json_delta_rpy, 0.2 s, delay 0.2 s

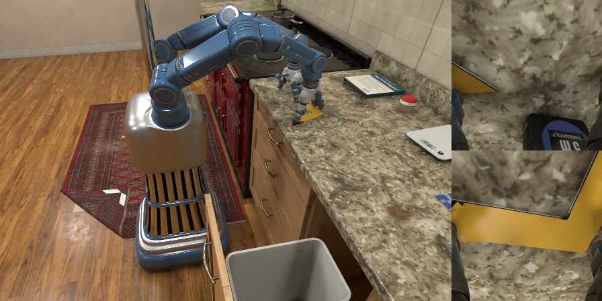R 583 -215 944, 9 5 -99, 86 50 10, 115, tips 0 -69 117, 15 70 117, -15 70 117. L 580 -23 940, 0 4 -100, -32 95 4, 115, tips 0 72 115, 15 -69 118, -15 -69 118. Camera 46 -1188 1548, 15 78 -61, 98 -20 -1

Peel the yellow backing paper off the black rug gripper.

{"right": {"position": {"x": 5.7, "y": 3.3, "z": 0.3}, "grip": 0.91, "thumb": {"thumb_x": 0.0, "thumb_y": -0.9, "thumb_z": -0.2}}, "left": {"index": {"index_x": 0.0, "index_y": -1.2, "index_z": -0.4}}}
